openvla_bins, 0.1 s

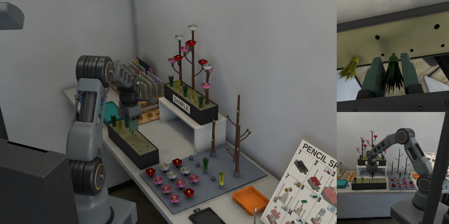R -148 56 1755, 4 88 48, 52 39 -76, 26. Camera 1816, -3 -88 -48

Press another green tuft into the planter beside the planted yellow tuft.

124 130 132 128 128 128 0
